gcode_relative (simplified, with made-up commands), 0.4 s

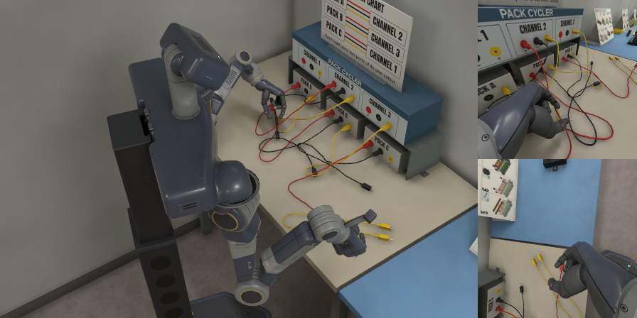R 422 -207 1030, 52 73 -44, 18 -60 -78, 13, tips 16 27 124, 15 67 125, 7 43 74, -10 40 66, -22 39 59. L 404 446 939, -15 -57 -81, -97 25 1, 13, tips 14 -27 124, 15 -67 125, 6 -43 74, -10 -40 66, -21 -39 59. Base. Camera -100 -1095 2266, 16 71 -69, 96 -28 -6

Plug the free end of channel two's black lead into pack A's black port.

T1 G91 G1 X-0.1 Y-0.4 Z0.0 A0.0 B0.0 C0.0 S13.1
T2 G91 G1 X1.0 Y-33.7 Z-31.2 A0.1 B-0.3 C-3.8 S13.2
